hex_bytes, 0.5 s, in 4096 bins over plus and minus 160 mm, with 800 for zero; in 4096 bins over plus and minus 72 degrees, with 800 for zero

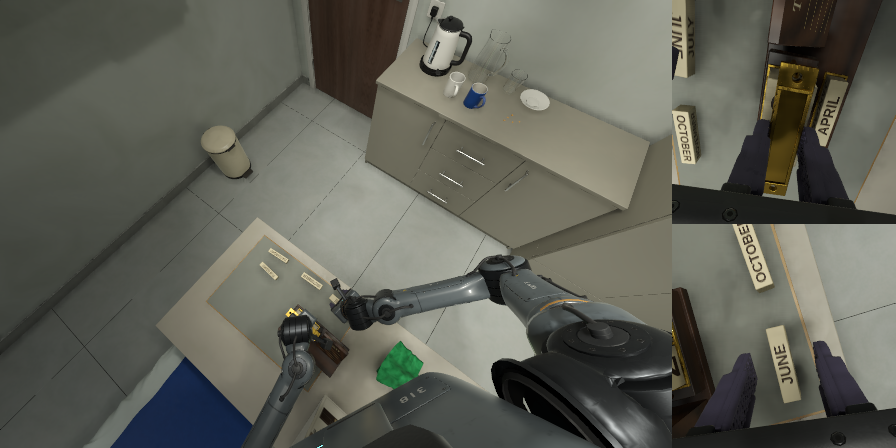R 13 893 57, -24 94 24, 69 0 72, 52. L -109 864 -24, -5 100 4, -62 0 -78, 28. Base. Camera 989, 0 93 36, 100 0 0

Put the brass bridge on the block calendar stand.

8008008008008008007188127F78CC800800800CB7800800800
